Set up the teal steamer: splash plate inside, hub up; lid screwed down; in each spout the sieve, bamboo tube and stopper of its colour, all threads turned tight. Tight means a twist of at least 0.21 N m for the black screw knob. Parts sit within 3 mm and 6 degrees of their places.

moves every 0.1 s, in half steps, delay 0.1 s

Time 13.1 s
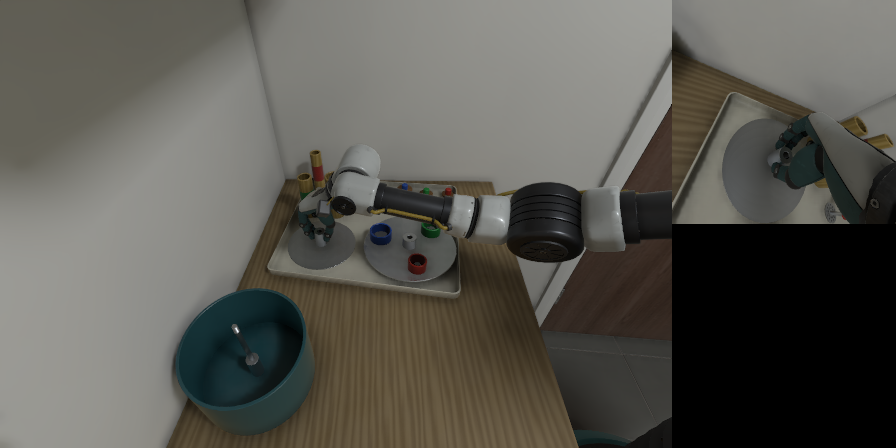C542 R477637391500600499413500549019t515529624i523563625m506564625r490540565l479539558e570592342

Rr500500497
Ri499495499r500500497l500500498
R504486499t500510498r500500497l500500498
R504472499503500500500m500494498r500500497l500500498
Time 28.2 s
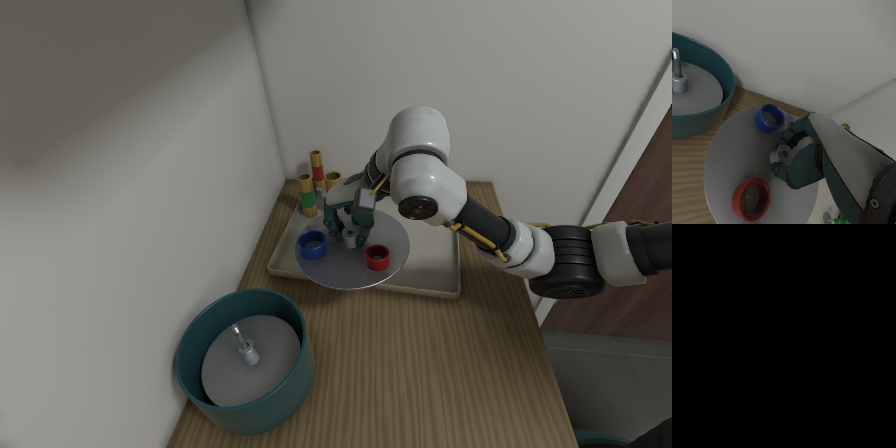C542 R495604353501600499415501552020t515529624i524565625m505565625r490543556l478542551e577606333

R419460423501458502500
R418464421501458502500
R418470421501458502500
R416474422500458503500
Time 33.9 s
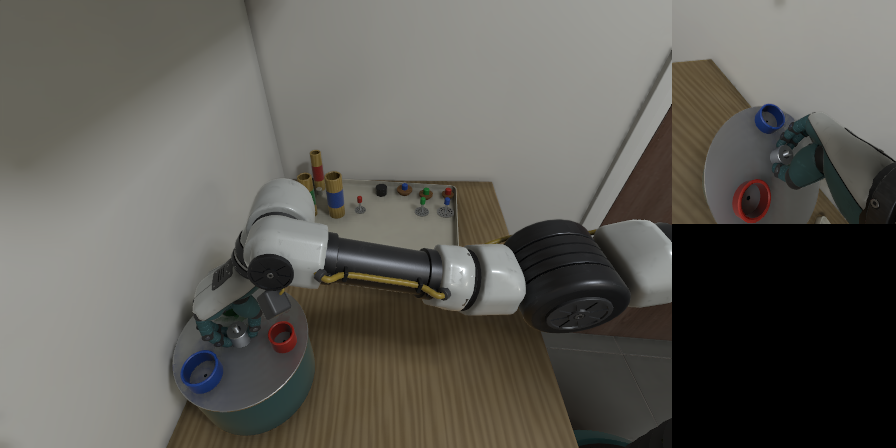C542 R453613315500600500402500482021t514529624i523564625m505565625r490543556l478542551e554578307

Rt501519494i499491497m501490496
Rt500503500i500498500m500498500
Rt500498500i500502500m500502500
Rt500497500i500504500m499504500
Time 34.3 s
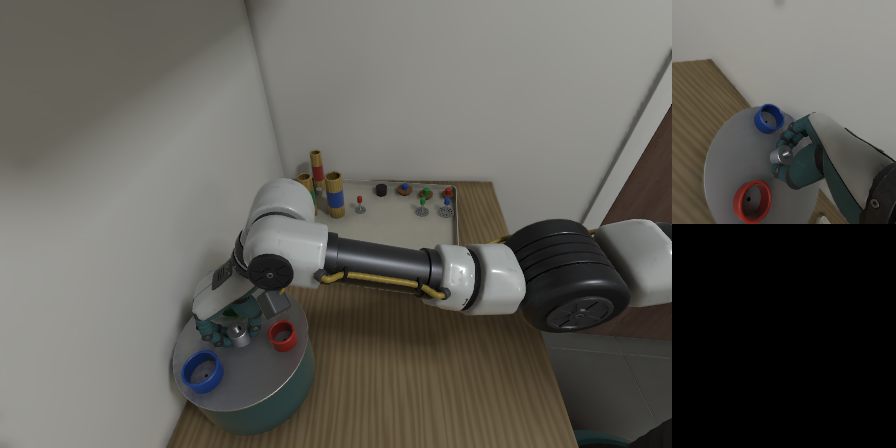C542 R453613315500600500402500482023t514527625i523565625m505565626r490543556l478542551e554578307

Rt500493500i500508500m500508500r500499501l500499501
R503494498t501492500i500509500m501508500r500499502l500500503
R503478498t501495500i501504500m501505500r500498506l501498505
R503464498r500499504l500499503
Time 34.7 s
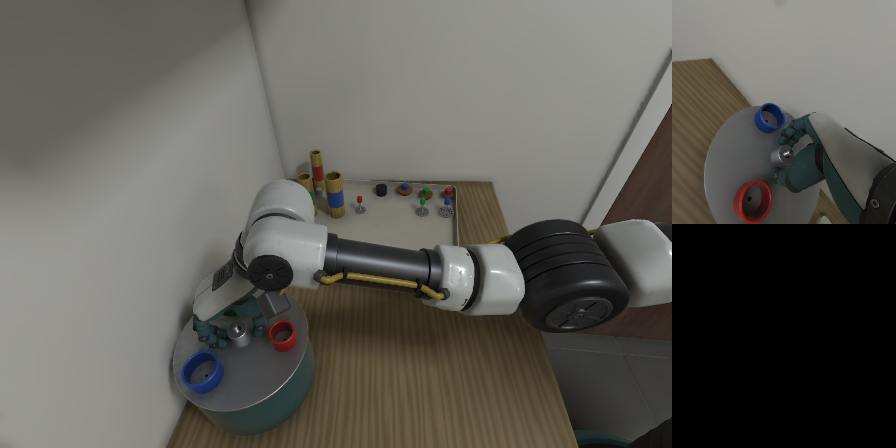C542 R453613315500600500402500482039t514520624i523574625m505574625r490542558l478541553e554578307

R504448499m501500500r500497504l501498503
R507442502t500501500r500498504l501499503
R519448519500502500500l501499503
R534464540500506500500
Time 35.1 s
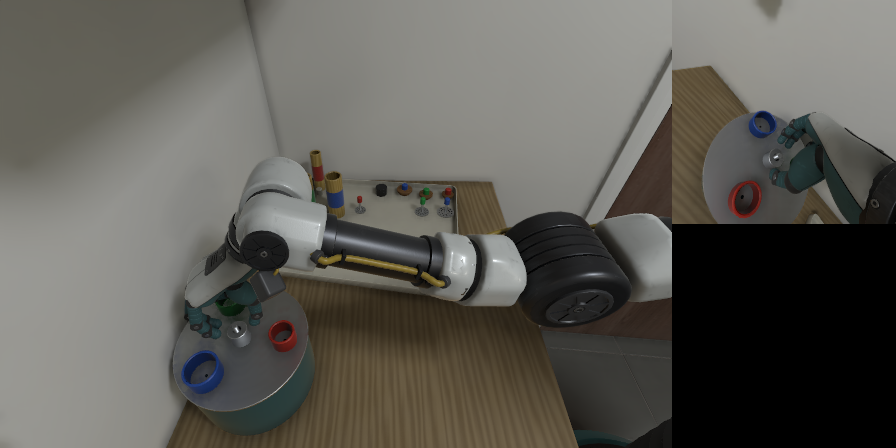C542 R453605315500600500402500482039t515520624i524573625m506574625r491539564l479539558e553575307

R554480567500508500500r500501501l500500501
R568488587500512500500r500501501
R576496598500512500500
R578502604500514500500
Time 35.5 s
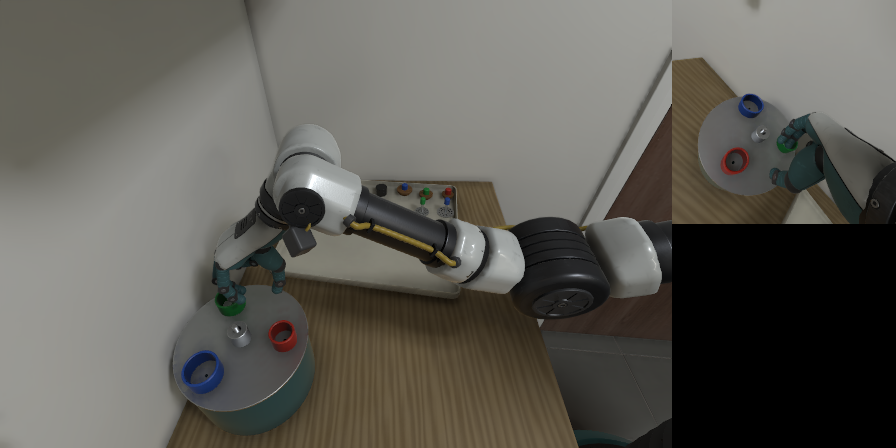C542 R463602328500600500401500488039t515520624i524573625m506574625r491540565l479539559e557584314

R578506604500512500500
R576508605499514498500
R575510606499512498500
R573510607502514499500
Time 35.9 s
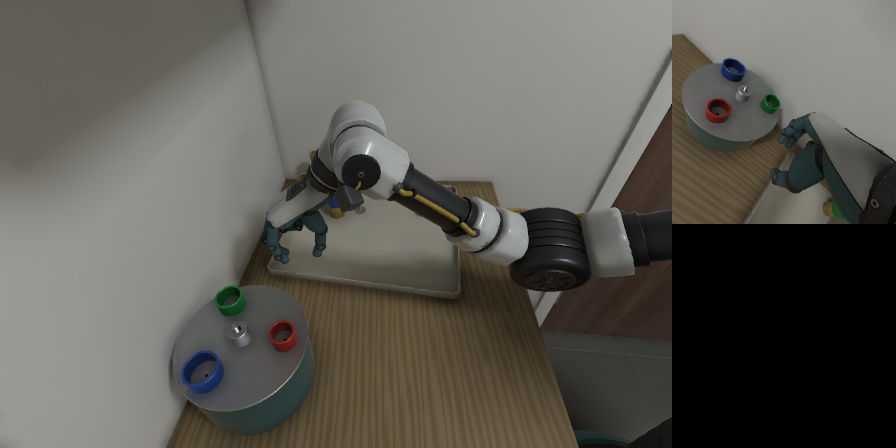C542 R477603348499600499400499496039t515520624i524573625m507574625r491540565l479539559e567595331

R570514607502514499500
R569516608500514500500
R566518611500512500500
R563520610500512500500
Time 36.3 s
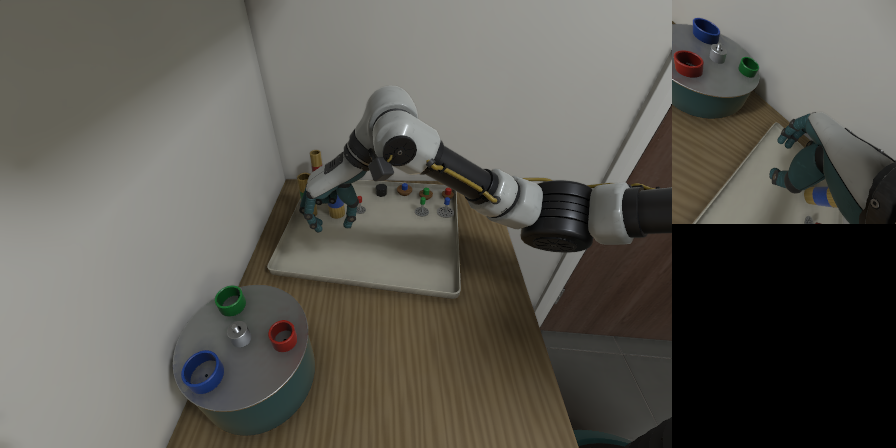C542 R490607369500600500400500505039t515520624i524573625m506574625r491540565l479539559e581597351

R558524611500514500500
R557528612500514500500
R552530613500514500500
R550534612500514500500
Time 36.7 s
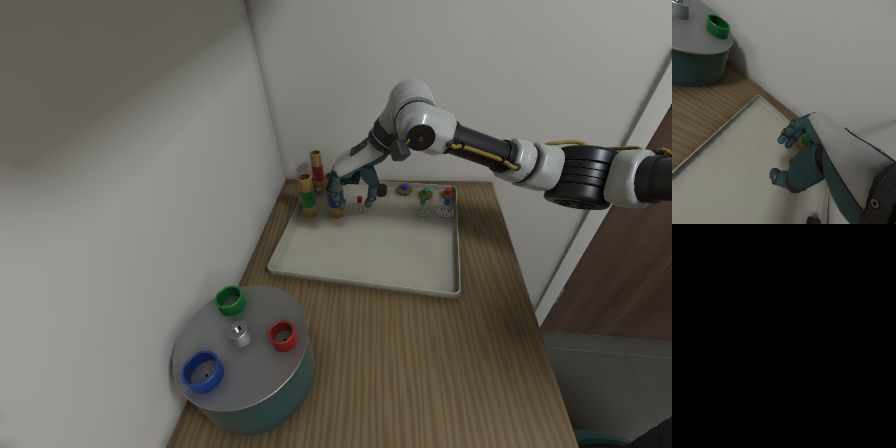C542 R501612390500600500401500514039t515520624i524573625m507574625r491540565l479539559e597592368

R547536612500514500500
R546538615500514500500
R542536608500512500500
R540536602500512500500
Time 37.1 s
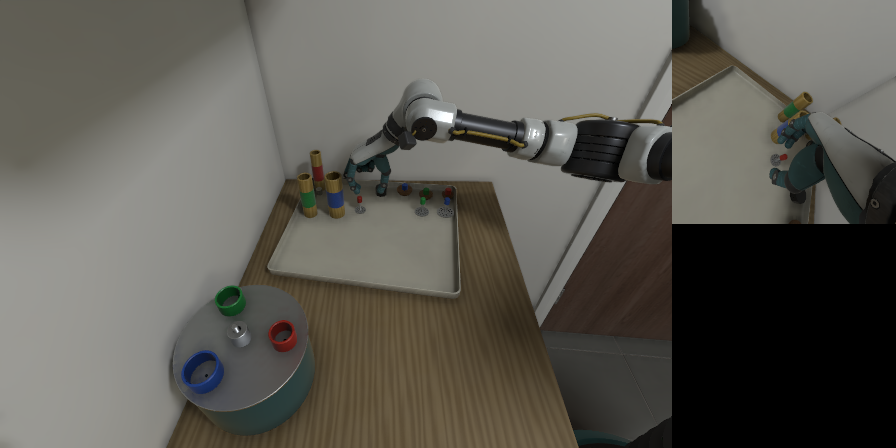C542 R509620412500600499403500522039t515520624i524573625m507574625r491540565l479539559e606584376

R533530582503510500500
R527524564503508500500
R524522550503506500500
R520520545500506500500
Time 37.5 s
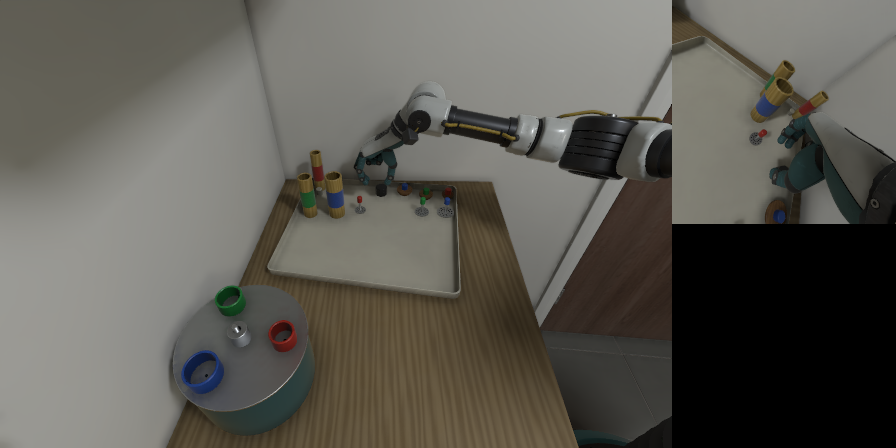C542 R514626427500600500404500528039t515520624i524573625m506574625r491540565l479539559e605583376

R519522540500506500500
R516524535500506500500
R515528524
R509526513
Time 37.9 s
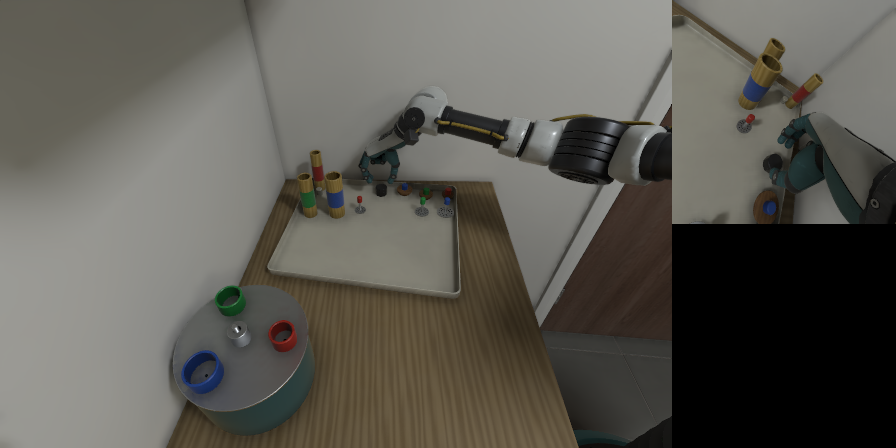C542 R517631436500600499405500532039t515520624i524573625m506574625r491540565l479539559e600583374

R507518502
hold
hold
hold
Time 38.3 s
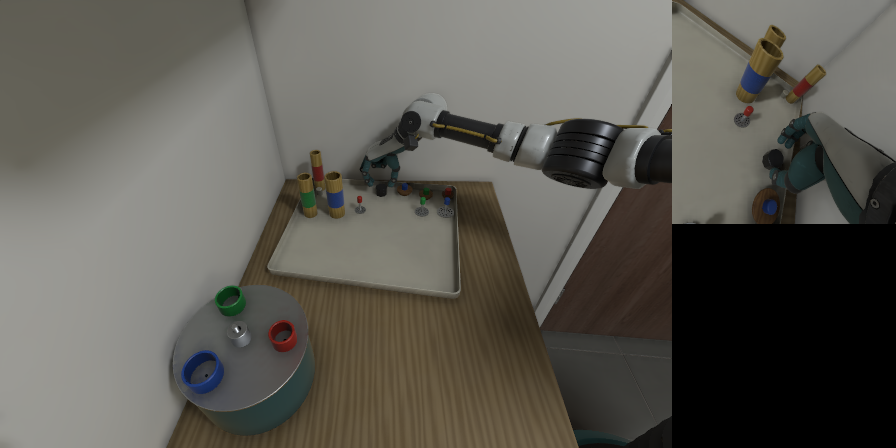C542 R518635437500600500405500532039t515520624i524573625m507574625r491540565l479539559e596583372

hold
hold
hold
R505494494
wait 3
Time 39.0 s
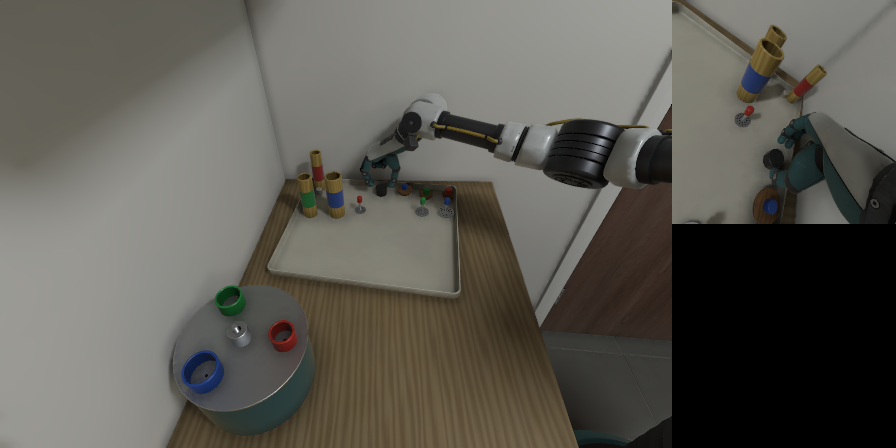C542 R518635437500600500405500532039t515520624i524573625m507574625r491540565l479539559e597583372

R505506494500502500500
R505516494t500505500i500496500m500495500
R505524494501502502500
R504522495t500505500i500496500m500495500
